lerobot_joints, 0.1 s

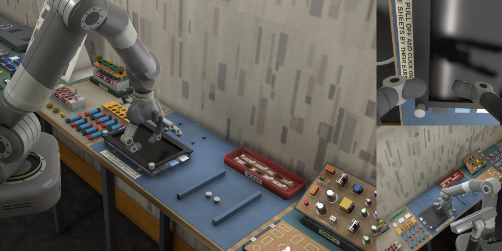R joints 24 27 59 126 -48 50 16, 433 190 74, 1 1 -100, 88 47 1, 32, tips 0 -29 158, 30 118 163, 0 27 160, -30 125 157. Torso joints 694. Base. Camera 221 -1080 899, 23 83 -50, 97 -25 3
{"j1.pos": 24.3, "j2.pos": 27.5, "j3.pos": 58.5, "j4.pos": 126.5, "j5.pos": -47.9, "j6.pos": 50.4, "j7.pos": 16.0, "grip.pos": 21, "thumb_x.pos": 0.0, "thumb_y.pos": -28.6, "thumb_z.pos": 157.7, "index_x.pos": 30.3, "index_y.pos": 117.9, "index_z.pos": 162.9, "middle_x.pos": 0.0, "middle_y.pos": 26.9, "middle_z.pos": 160.2, "ring_x.pos": -30.3, "ring_y.pos": 125.0, "ring_z.pos": 156.5, "t1.pos": 694.0, "forward.pos": 0.0, "left.pos": 0.0, "turn_left.pos": 0.0}

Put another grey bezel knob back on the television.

{"j1.pos": 29.5, "j2.pos": 28.6, "j3.pos": 57.2, "j4.pos": 124.3, "j5.pos": -48.8, "j6.pos": 51.7, "j7.pos": 8.8, "grip.pos": 21, "thumb_x.pos": 0.0, "thumb_y.pos": -28.4, "thumb_z.pos": 157.7, "index_x.pos": 30.3, "index_y.pos": 123.0, "index_z.pos": 158.9, "middle_x.pos": 0.0, "middle_y.pos": 27.0, "middle_z.pos": 160.1, "ring_x.pos": -30.3, "ring_y.pos": 125.1, "ring_z.pos": 156.4, "t1.pos": 693.1, "forward.pos": 0.1, "left.pos": 0.0, "turn_left.pos": 0.0}
